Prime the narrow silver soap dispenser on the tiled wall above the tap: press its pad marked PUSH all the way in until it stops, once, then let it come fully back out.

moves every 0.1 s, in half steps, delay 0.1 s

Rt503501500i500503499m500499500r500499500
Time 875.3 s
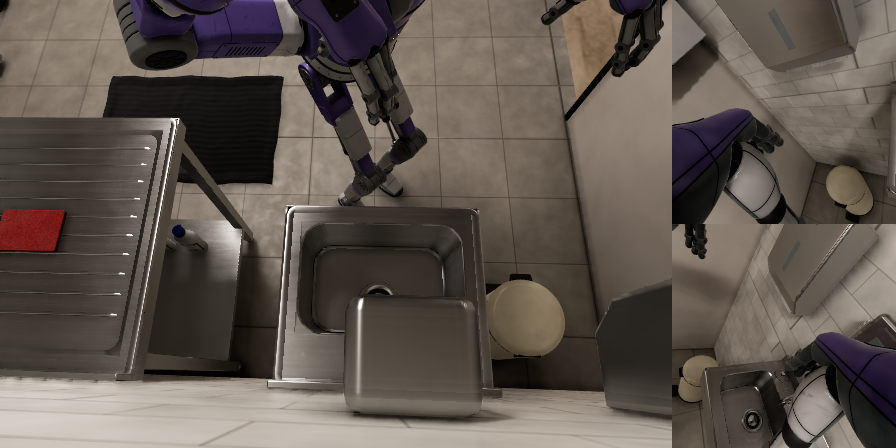C570 R504612341500600500568500426096t515488623i521606624m504606625r487607622e436617368 L582621359500600500433500574096t515512623i521394624m504394625r487393622e613600429

Rt499512502i501508497m500485501r500491501
Rt498522502i502506497m500484501r499484503
Rt497536502i503506497m499487502r497484502
Rt500537499i502506497m499484499r497484501
Rt503538492m500484498r498484500
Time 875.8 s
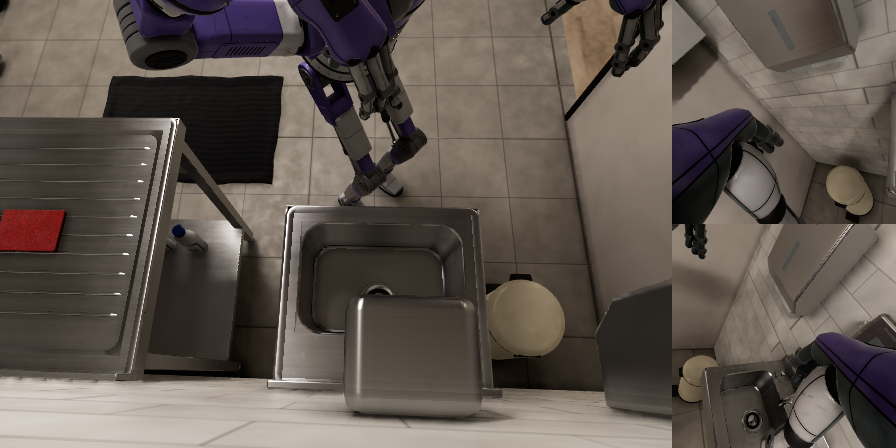C570 R504612341500600500568500426069t514516626i523610623m503590627r485590624e436617368 L582621359500600500433500574096t515512623i521394624m504394625r487393622e613600429

Rt506537487i501507497m501484498r500484499
Rt507534482i501506497m501485496r502485498
Rt507529478i501506496m501485495r502485497
Rt507525475i500506496m501486494r502485496
Rt505518480i500506496m501487493r502486495
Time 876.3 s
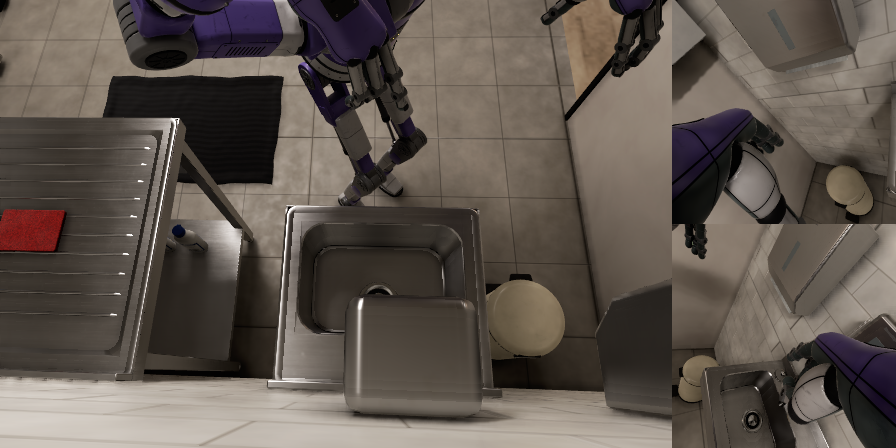C570 R504612341500600500568500426006t522570603i525619618m504564621r486565622e436617368 L582621359500600500433500574096t515512623i521394624m504394625r487393622e613600429

Ri501510493m500487492r502486494
Ri501510493m500488492r502487493
Ri501509492m500489491r502487492
R497510490495502504500t504499500i501509492m500490491r502488492
R492524475491504511500i501509492m500490490r501489491
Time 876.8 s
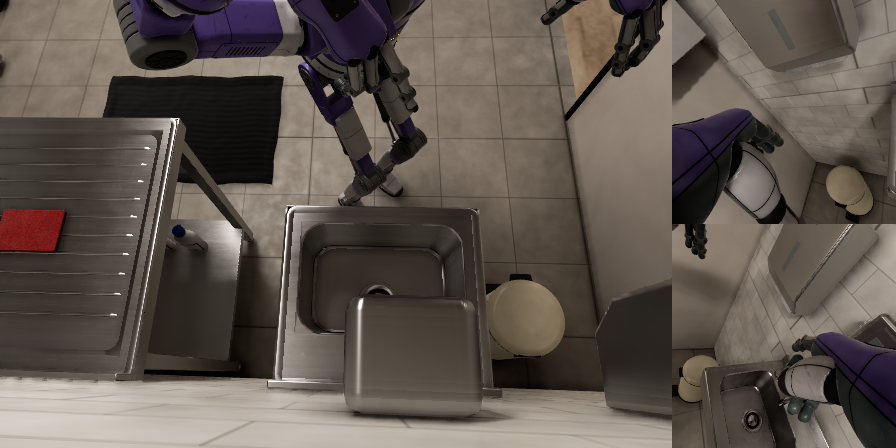C570 R504612341500600500568500426000t527584587i526632608m505544608r490543611e436616368 L582621359500600500433500574096t515512623i521394624m504394625r487393622e613600429

R489540459485504518500t505499500i501510490m500491490r501490490
R487552445478506524500t504499499m500492489r501490490
R485554442473508528500t503500500i500504495m500493489r501491489
R485554440472508530500t499500500i500505494m501494488r501492489
R486548444473508528500t496500500m501495489r501494490
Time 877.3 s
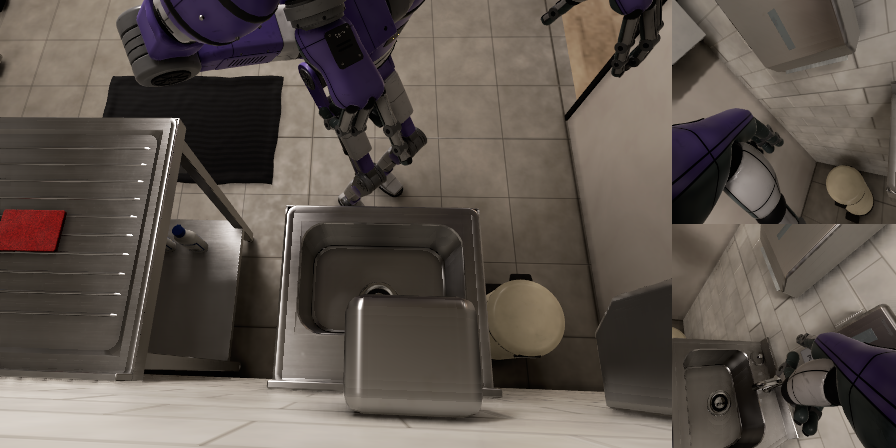C570 R500624329481597483563499423000t534583587i526642599m505531591r491527595e435621364 L582621359500600500433500574096t515512623i521394624m504394625r487393622e613600429

R489544447473508528500t495500500i501503496m500498492r501497492e499502503
R490538449474508529500t496500500i500500499m500500494r500499493e496488514
R491532452474508529500t497501500m500501495r500500495e501486508
R494528454473508528500i500501498m500502495r500500495e506488500
R494524456473508528500i501503496m500502496r500501495
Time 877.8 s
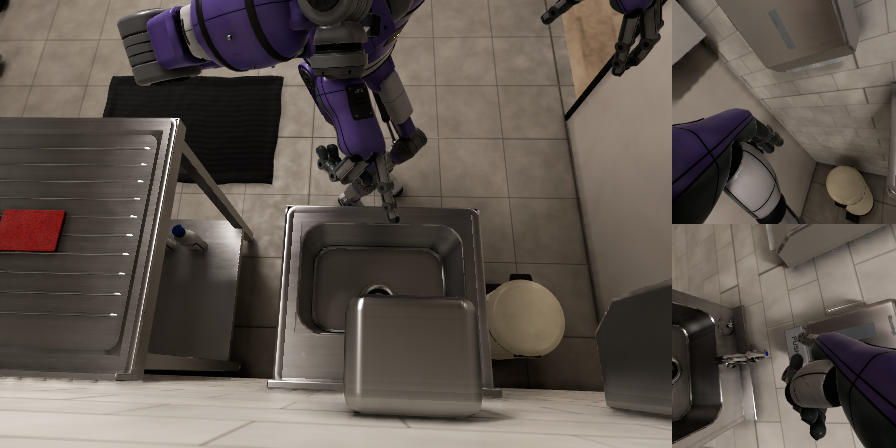C570 R497633315456583465558497419000t527583587i526643598m506529579r492523583e435622363 L582620359500600500433500574096t515512623i521394624m504394625r487393622e613600429

R495516459473506528500t499500500m500502496r500501495
R497510465476506524500m500502496r500501496
R499504471481506519500m500502496r500501496
R499500477484504516500m500503496r500502496
R500498485488502510500r500502496
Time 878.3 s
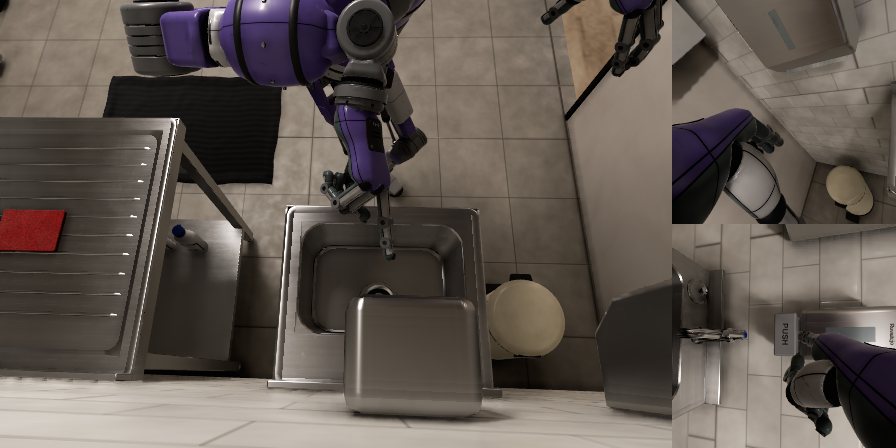C570 R495636305438563453554492416000t526584587i527645595m506532572r492525575e439616363 L582621359500600500433500574096t515512623i521394624m504394625r487393622e613600429

R500498494m500503497r500502496
Rm500503497r500502496
Rm500503497r500502496
Rm500503497r499502496
R502512493m500503497r499502496
R505530484m500503497r499503497
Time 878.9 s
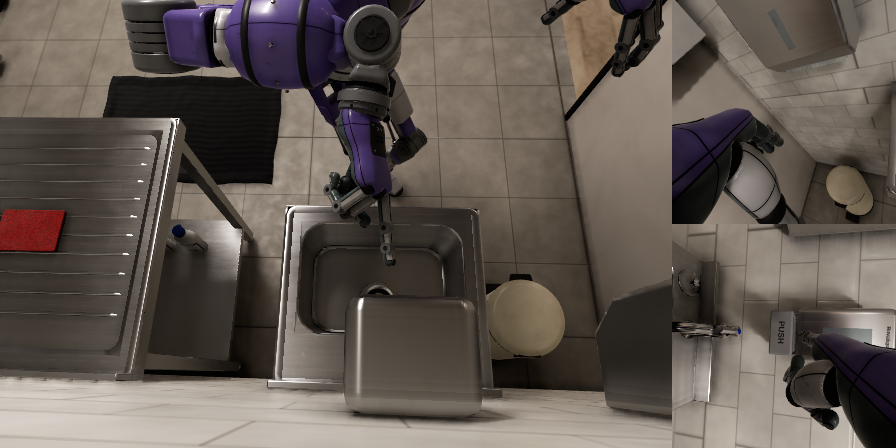C570 R495635303436559451554490417000t526584587i527645595m506537566r492529568e440615363 L582621359500600500433500574096t515512623i521394624m504394625r487393622e613600429

R507546468r500503497
R509552455r500503497
R508544451i500501499r500503497
R505526456500500500500r500503497
R502512460r500503497
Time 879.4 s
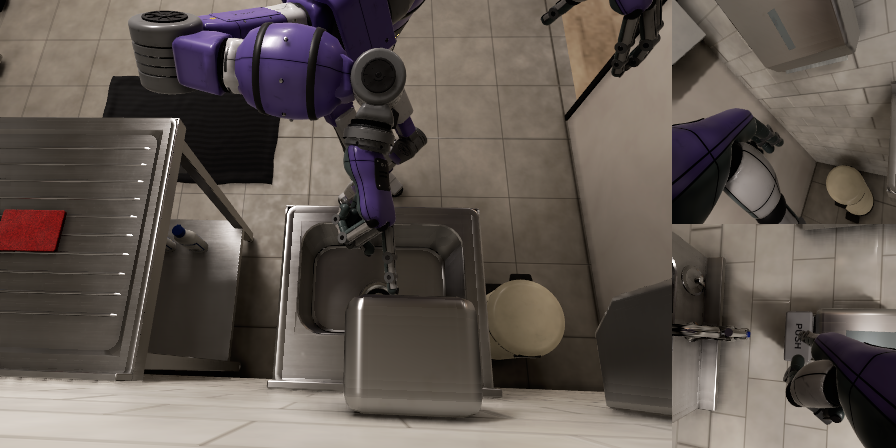C570 R496645295435559452554491416000t526584587i527645595m505540564r491533563e442618358 L582621359500600500433500574096t515512623i521394624m504394625r487393622e613600429

R499502458r499503497
R499500458i500499500e508508485
R500500460i499500499e508508485
R498502469
R496504474i496500500
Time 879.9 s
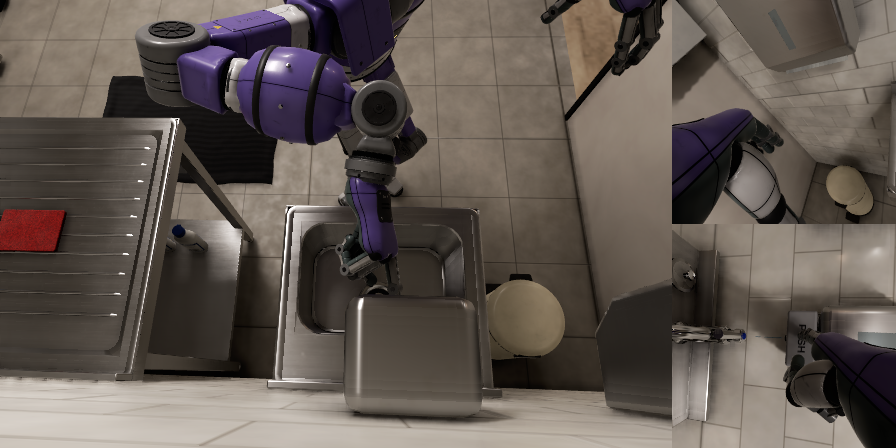C570 R497646286436559451555490417000t526584587i528643596m505540564r490537559e443619354 L582620360500600500433500574096t515512623i521394624m504394625r487393622e613600429

R496506493i494502498
R497508522i491503497
R495506544i489502497
R496500554i492501498
R497500543i498500500
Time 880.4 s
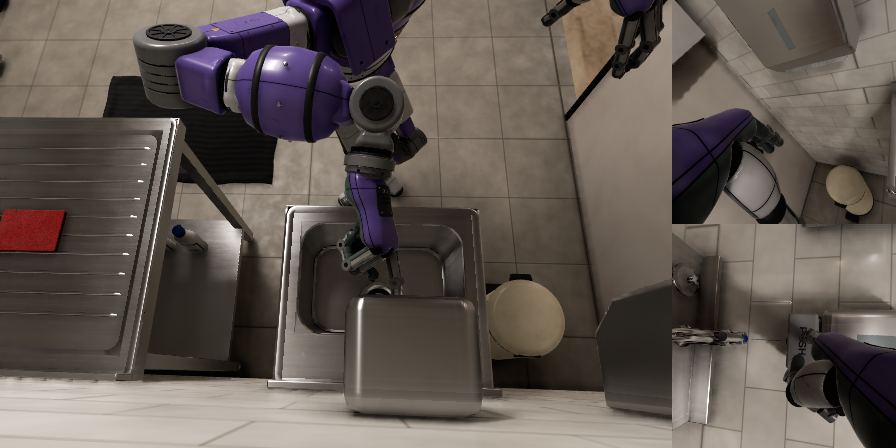C570 R497647289437559450556490418000t526584587i522644596m505540564r490537559e442620355 L582621359500600501433499574096t515512623i521394624m504394625r487393622e613600429

Ri506501500
R499502503i507500501
Ri506500501
Ri503499501
R499498504t497488514i500486513m500497513r500497512
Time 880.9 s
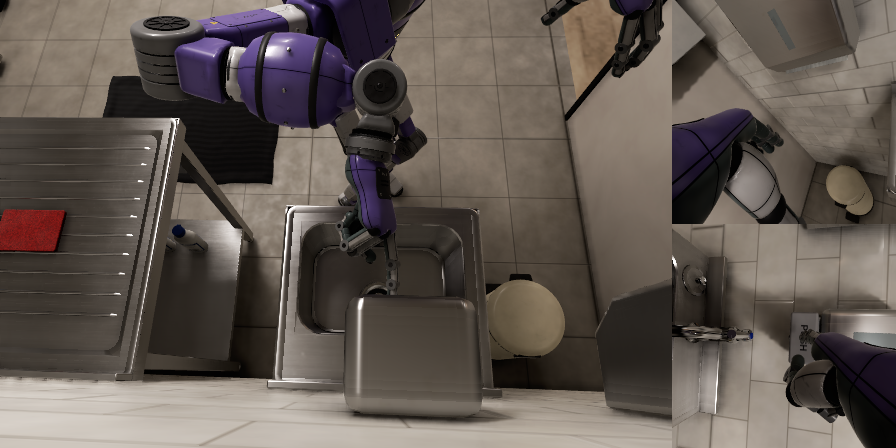C570 R497647294436559451554491417000t526584587i525644596m505540564r490537559e442618357 L582621359500600500433499574096t515512623i521394624m504394625r487393622e613600429

R500496521t490446536i495444529m499518551r499514549
R503490541t488427535i495453525m499543558r498545560
R502474558t492434521i497471512m499550543r498554546e495484518
R501458563t497453504i499498502m499541515r499544516e498466534
R501452550t500473499i499506501m500530502r500528503e502452546
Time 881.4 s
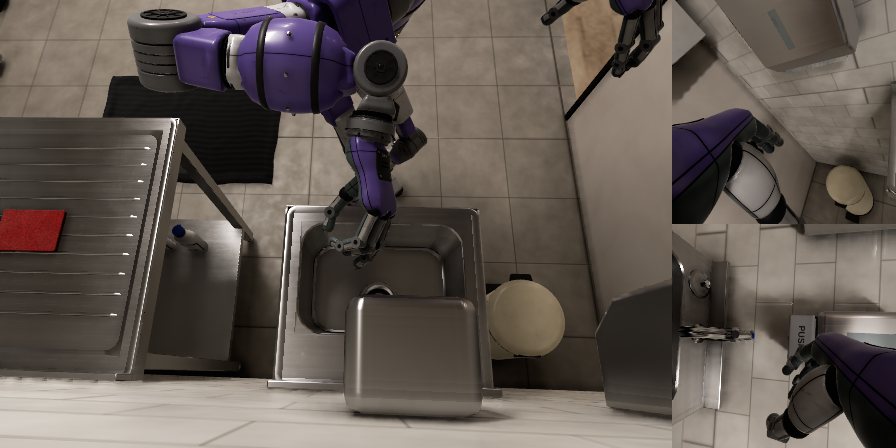C570 R497644302436559451554490417052t515518625i522595625m504575623r488573620e441617359 L582621359500600500433499574096t515512623i521394624m504394625r487393622e613600429

R503454535t500483498i499506500m500521500r500519499e505456542
R502468518t500490498i500506499r500512499
R500488506r500508499
hold
hold
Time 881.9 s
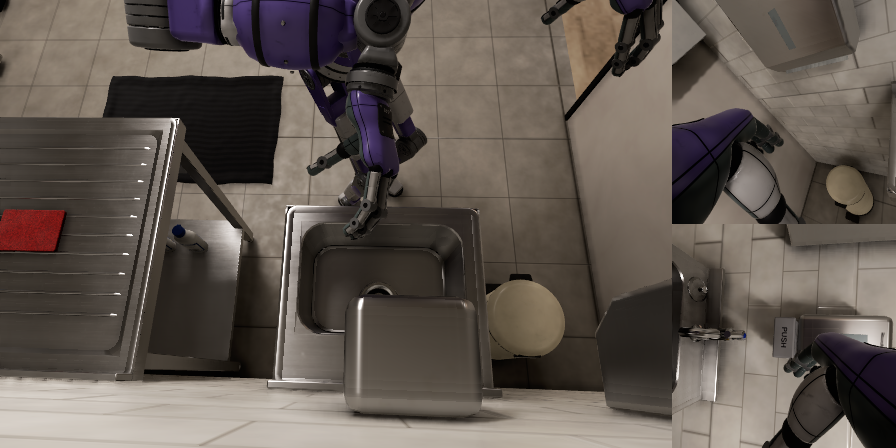C570 R497635310436559452554491416096t515488623i521604625m504606626r488604622e441609367 L582621359500600500433499574096t515512623i521394624m504394625r487393622e613600429

hold
hold
hold
hold
hold
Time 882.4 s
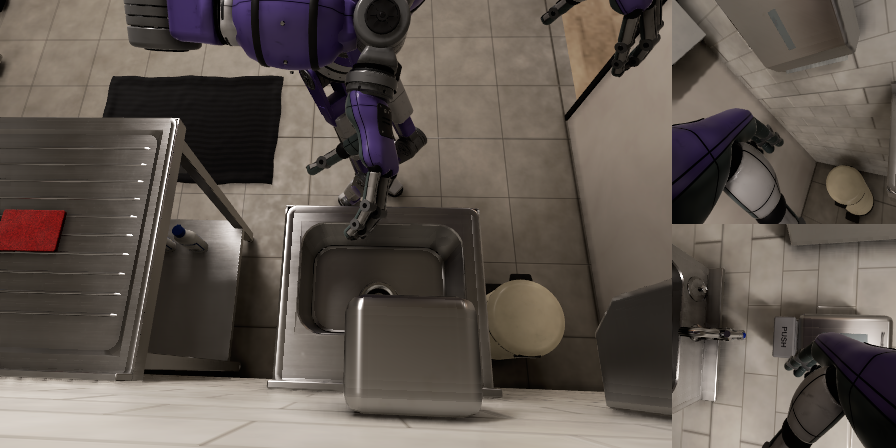C570 R497635310436559452554491416096t515488623i521606624m504606626r488607622e441609367 L582621359500600500433500574096t515512623i521394624m504394625r487393622e613600429

hold
hold
hold
hold
hold
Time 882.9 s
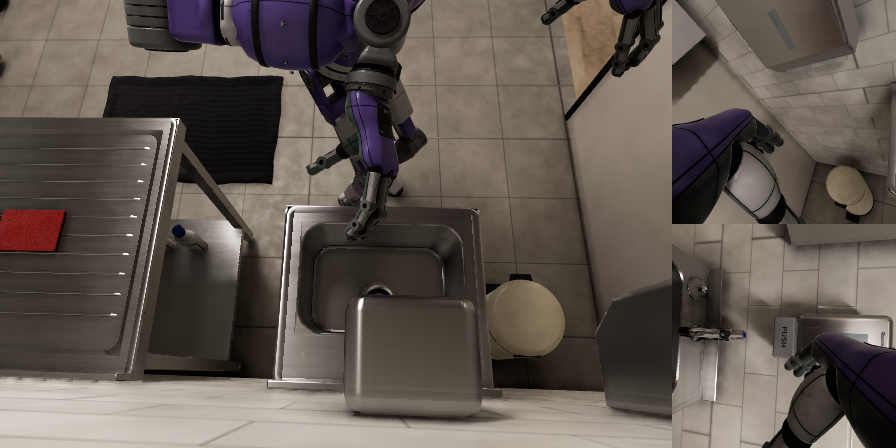C570 R497635310436559452554491416096t515488623i521606624m504606626r488607622e441609367 L582621359500600500433500574096t515512623i521394624m504394625r487393622e613600429

hold
hold
hold
hold
hold
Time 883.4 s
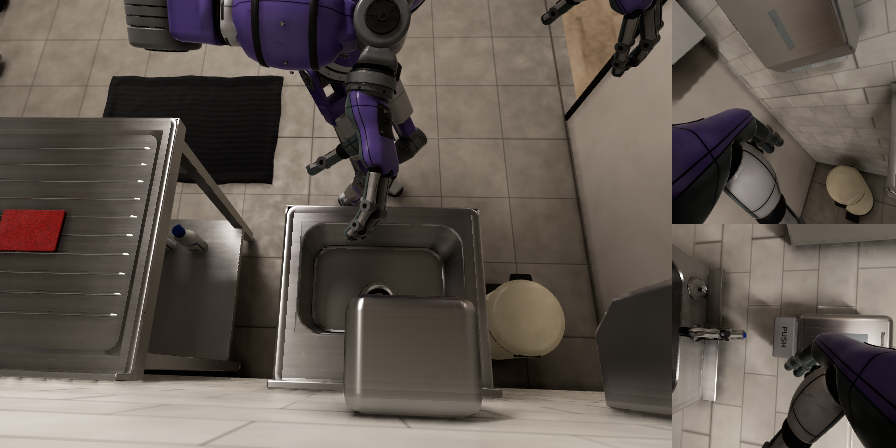C570 R497635310436559452554491416096t515488623i521606624m504606626r488607622e441609367 L582621359500600500433500574096t515512623i521394624m504394625r487393622e613600429

hold
hold
hold
hold
hold
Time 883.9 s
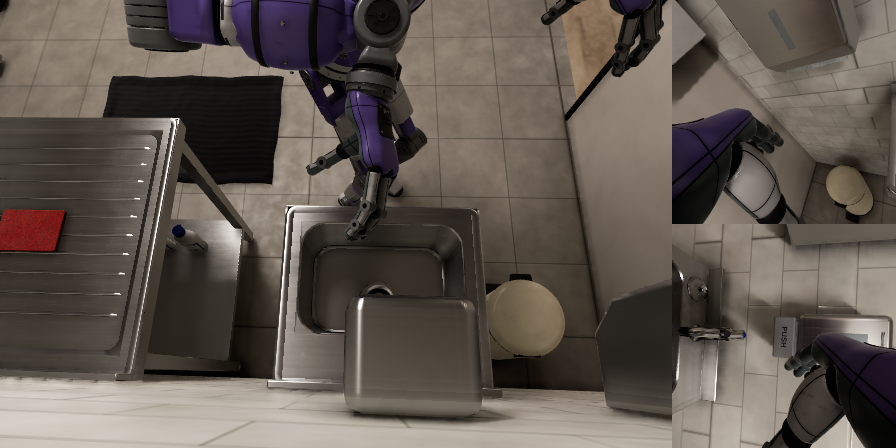C570 R497635310436559452554491416096t515488623i521606624m504606626r488607622e441609367 L582621359500600500433500574096t515512623i521394624m504394625r487393622e613600429

hold
hold
hold
hold
hold
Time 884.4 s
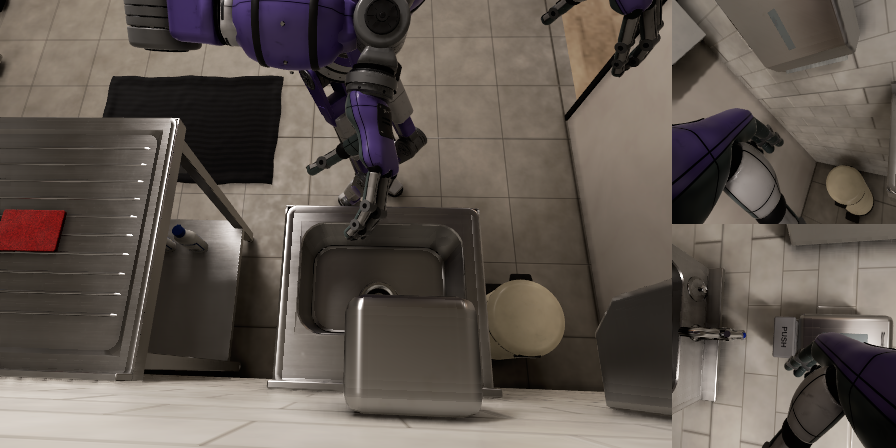C570 R497635310436559452554491416096t515488623i521606624m504606626r488607622e441609367 L582621359500600500433500574096t515512623i521394624m504394625r487393622e613600429

hold
hold
hold
hold
hold
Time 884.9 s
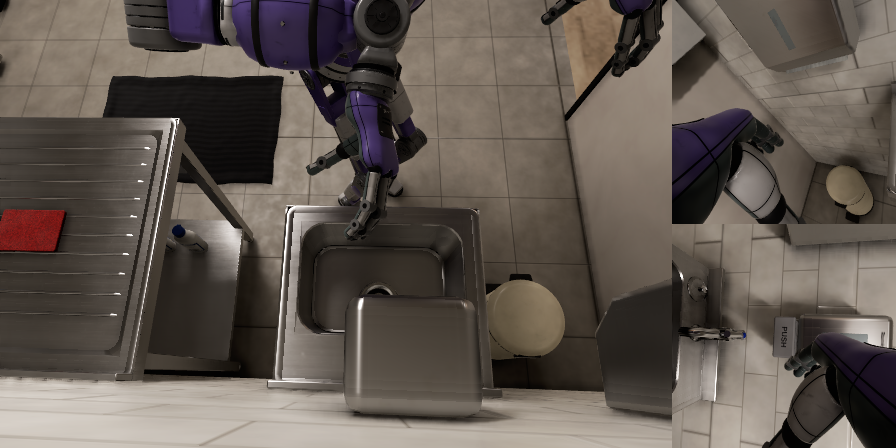C570 R497635310436559452554491416096t515488623i521606624m504606626r488607622e441609367 L582621359500600500433500574096t515512623i521394624m504394625r487393622e613600429

done
